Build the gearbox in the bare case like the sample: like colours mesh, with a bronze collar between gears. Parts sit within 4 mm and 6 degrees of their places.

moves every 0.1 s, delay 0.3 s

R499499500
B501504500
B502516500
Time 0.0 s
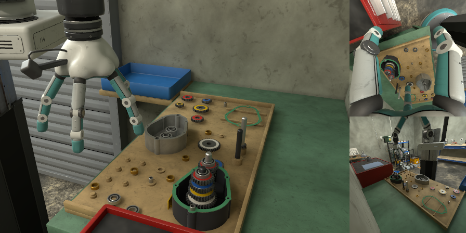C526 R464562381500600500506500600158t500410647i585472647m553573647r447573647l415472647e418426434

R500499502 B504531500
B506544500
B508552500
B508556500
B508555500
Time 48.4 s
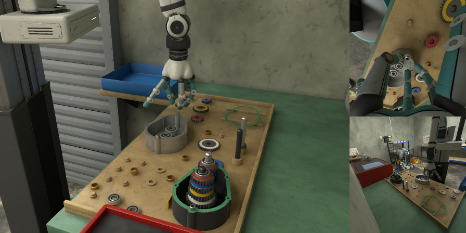C526 R503602497500600500574500433065t500458653i613463629m523532653r477533653l387463629e465445501

hold
hold
R499499500
R500497500t500507499m498498499r502498500
R501490501t500511500m496495499r504495500
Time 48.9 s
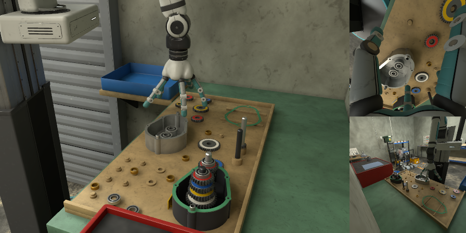C526 R503602497500600500574500433158t500411647i613463629m553573647r447572647l387463629e465445501

R506486504500502500500t500512499m495493499r506493500
R518491512500505500500t500509500m495492500r506492500
R530498519500508500500t500507500m494492500r506492500
R538504524500510500500t500505500m494491500r506491500
R541507526500511500500t500504500m493491500r507491500
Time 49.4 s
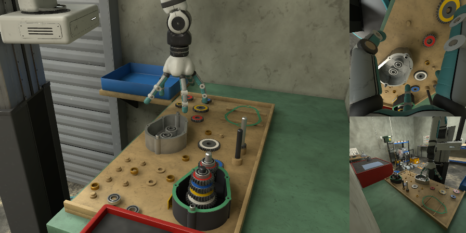C526 R505598499500600500573500431145t500422647i613463629m548567647r452566647l387463629e464443503

R541508527500511500500t500504500m493491500r507491500
R541508527500510499500t500506500m493491500r507491500
R541508526501510499500t500507500m493491500r507491500
R541508526501511499500t500508500m493490500r507490500
R541508526500511500500t500508500m493490500r507490500
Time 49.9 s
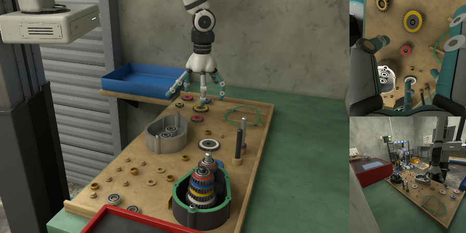C526 R527601513499600499558500419118t500430647i613463629m539554647r462553647l387463629e473454512

R541508526500511500500t500508500m493490500r507490500
R541508526500511499500t500508500m493490498r507490497
R540509525501510499500t500508500m493490494r507490493
R537510524501509499500t500509500m493490490r507490490
R530512519500508499500t500510500m494491489r506491489
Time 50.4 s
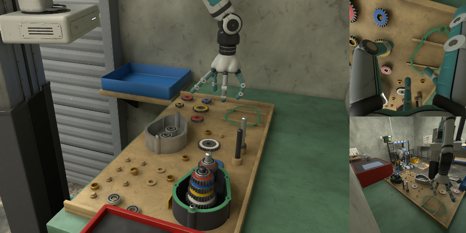C526 R550606528499600500540500408087t500442647i613463629m529540647r472539647l387463629e481472520

R518514512500505499500t500511496m494492491r506492492
R508514505t500512492m494492495r506492496
R502509501t500511489m494492498r505493498
R500504499t500510489m496495499
Rt500510493
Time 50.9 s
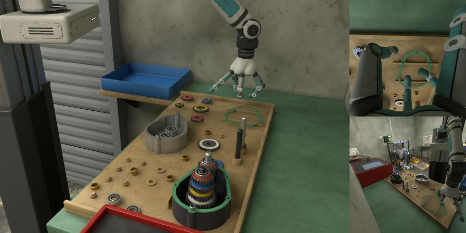C526 R566613539499600500527500404054t500457645i613463629m518525634r482525634l387463629e486490524

R499500499t500509497m499499500
Rt500507499m498498500r502498500
Rt500506500
Rt500505500m499498500r501498500
Rt500504498i499501501m499498498r501498498l501500501
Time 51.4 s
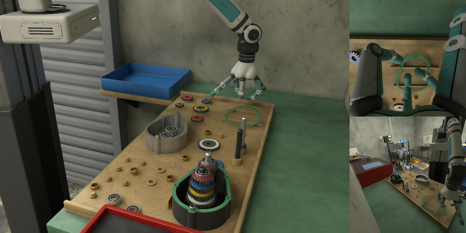C526 R566616539500600500527500404033t500473633i613463629m514519633r486519632l387463629e486492524

Rt500500499i500501500m500499500r500499500l500501500
Rt500502500i500500499m499498500r501498500l500500499
Rt500504498i499500501m498497498r502497498l501500501
Rt500510494i495501504m494493494r505493494l502500502
Rt500500501i501500500m500500501r500500501l497499497
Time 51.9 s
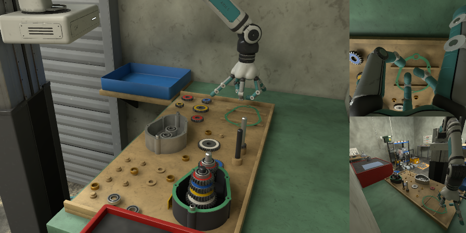C526 R567616539500600500527500404026t500479631i612464630m512517632r488517632l388464630e486492524

Rt500501500i500500501m499499500r501499500l498500498
Rt500495504i502499498m503503504r498503504l497499498
Rt500498502i501500499
Rm501502502
hold
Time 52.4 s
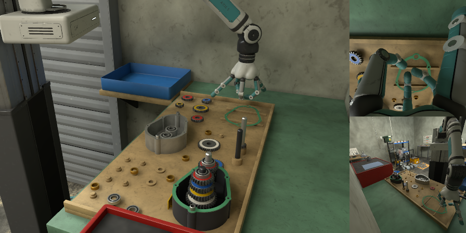C526 R567616539500600500527500404017t500483630i611464631m510514631r490514631l389464630e486492524

hold
Rl499500499
hold
R498498499
Rl498499498
R499498499
hold
Rl499500499
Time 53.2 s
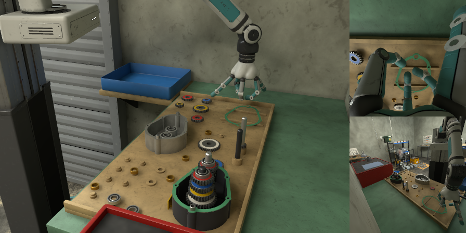C526 R566616539500600500527500404021t500481632i612464630m511515633r489515633l389464631e486491524

hold
R499502499
R498507499
R498510499500501499500
R498510500
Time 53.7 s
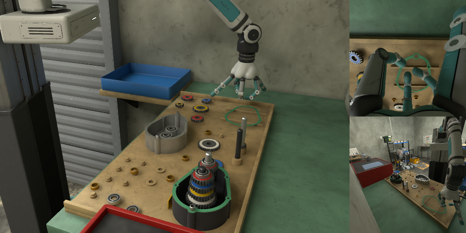C526 R566616539500600500527500404021t500481632i612464630m511515633r489515633l388464630e486492524

R498511500
R498512499
R499510499
R499507499
R499504499
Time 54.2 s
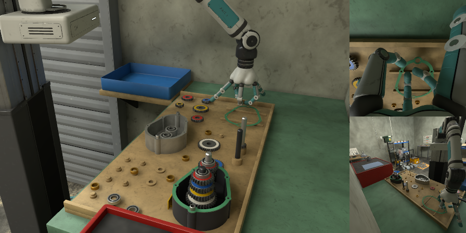C526 R566623539500600500526500404021t500481632i612464630m511515633r489515633l389464631e486497524

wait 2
Rm500499500
Rt500504500m498496500r503497500
Rt500505500m497496500r503496500
Rt500505500m497496500r503496500
Rt500505500m497496500r503496500
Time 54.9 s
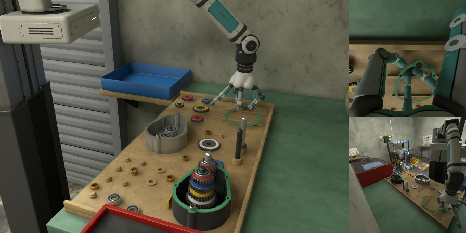C526 R566625539500600500526500404021t500481632i612464630m511515633r489515633l389464631e487499524

Rt500505500m497496500r503496500
Rt500505500m497495500r503496500
Rt500505500m496495499r503495499
Rt500501500m498499499r504495500
Rt500500499m499500498r505494501
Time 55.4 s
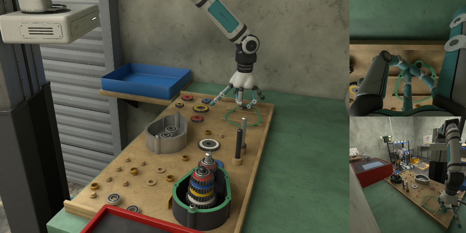C526 R566625539500600500526500404007t500489633i612464630m507509633r493509633l389464631e487499524

Rt500503497i499500500m497497497r502498497l499500499
Rt500506496i495501505m495496496r502498496l502501502
Ri494502505r502499495l505501504
Ri494502505l506502505
Ri494502505m496497497l506502505
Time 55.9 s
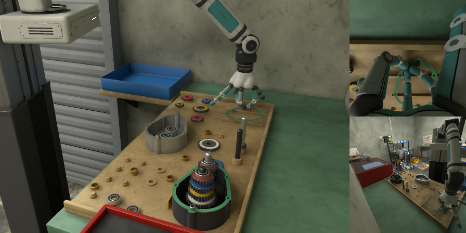C526 R566625539500600500526500404002t500491632i612464630m507507634r495505634l389464631e487499524

Ri494502505l506502504
Ri494502504
Ri494502504l503501502
R499494500i495501503l505501503
R499487499i495502503l506502503
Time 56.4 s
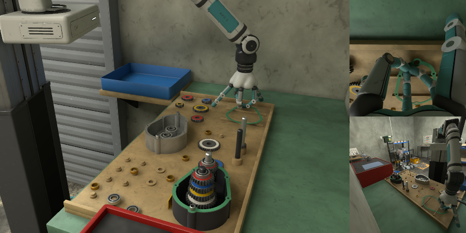C526 R566625539500600500526500404000t500494631i603467637m506507633r494505633l398467638e487499524

R494479496i495501503l504501503
R486473492i496501502l504501502
R475475486
R464482479l501500500
R458487475l501501500
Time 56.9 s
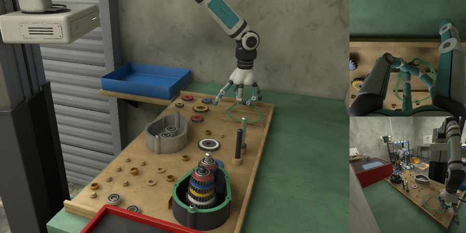C526 R565619538501600500526500404000t500494631i595469642m506507633r494505633l403469642e486489524

R456489474
R456491474
R456491474
R456491474
R456491474
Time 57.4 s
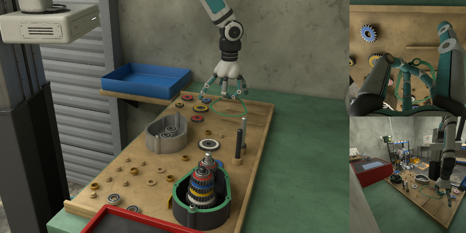C526 R544611526501600500526500404000t500494631i594469643m506507633r494505633l407470643e479467517

R455492473
R455493474
R456495474
R456496474500499501500
R458498475
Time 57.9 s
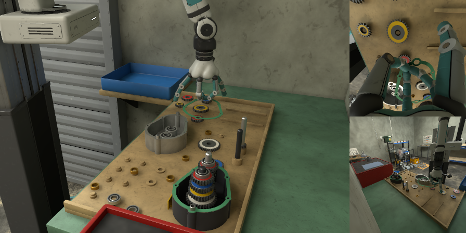C526 R521606512501600500526500404000t500494631i594469643m506507633r494505633l407470643e472452509

R461501477
R472506483
R484510490
R492510496
R497506498
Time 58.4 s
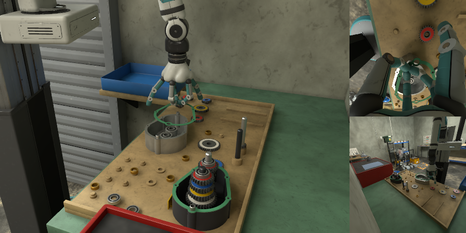C526 R499606499500600500527500404000t500494631i594469643m506507633r494505633l407470643e467447501

R499503499499500500500
hold
hold
hold
hold
